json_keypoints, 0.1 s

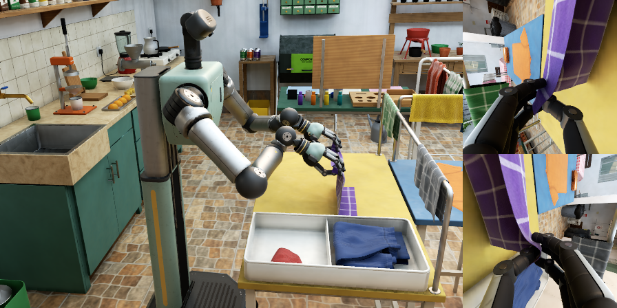R 603 -85 190, 84 -1 -54, 54 0 84, 0, tips 0 -8 146, 23 -4 145, 0 9 149, -23 -4 144. L 599 151 188, 84 0 -55, -55 1 -84, 0, tips 0 3 145, 23 1 145, 0 -12 150, -23 1 145. Base. Camera 504 -1614 869, -18 91 -37, 98 18 -4
{"right": {"points": [501.5, -84.4, 254.8, 597.2, -85.5, 181.7, 607.9, -85.5, 198.5], "thumb": [0.0, -8.0, 145.5], "index": [23.0, -3.8, 144.8], "middle": [0.0, 9.0, 148.8], "ring": [-23.0, -4.0, 144.5]}, "left": {"points": [498.8, 150.5, 254.2, 593.7, 150.9, 180.0, 604.6, 150.8, 196.8], "thumb": [0.0, 2.8, 144.8], "index": [23.0, 0.8, 144.9], "middle": [0.0, -12.2, 149.6], "ring": [-23.0, 1.0, 144.9]}, "base": [0.0, 0.0, 0.000]}

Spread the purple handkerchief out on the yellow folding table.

{"right": {"points": [485.6, -84.8, 242.0, 579.4, -85.6, 166.5, 590.7, -85.6, 183.3], "thumb": [0.0, 1.4, 140.8], "index": [23.0, -3.6, 144.5], "middle": [0.0, -2.1, 144.6], "ring": [-23.0, -4.0, 144.7]}, "left": {"points": [484.0, 150.5, 241.1, 577.4, 150.9, 165.0, 588.7, 150.7, 181.5], "thumb": [0.0, -7.0, 139.9], "index": [23.0, 1.1, 144.7], "middle": [0.0, 0.5, 145.0], "ring": [-23.0, 0.8, 145.4]}, "base": [0.0, -0.1, 0.000]}
